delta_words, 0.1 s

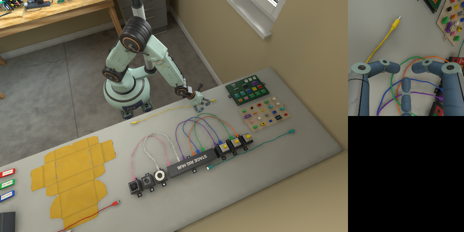R 155 945 531, 59 80 -3, 35 -30 -89, 25, tips 0 -20 133, 18 10 133, -18 11 133. Base. Camera 1019, -4 90 44, 100 4 0

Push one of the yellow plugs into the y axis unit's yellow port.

R right 6 down 6 away 29 ccw 9 open 1t500500500i500500500m500500500 B500500500
